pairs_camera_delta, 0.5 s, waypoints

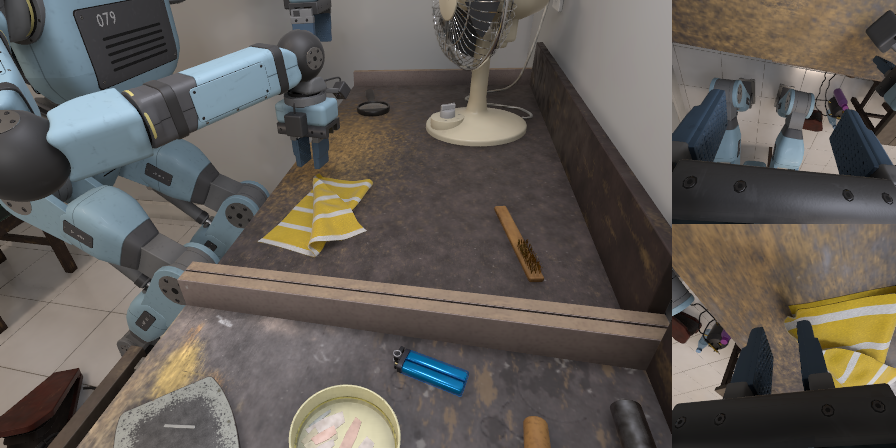R -42 -119 755, 8 84 54, 89 18 -41, 25. L -42 -355 813, 8 83 55, -25 55 -80, 94. Camera 357, -8 -83 -55

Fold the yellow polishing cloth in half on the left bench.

R: position x=+47 y=+49 z=-106 rotation rx=-1.2 ry=-16.2 rz=-10.1 grip=+2 | L: position x=+0 y=+0 z=+0
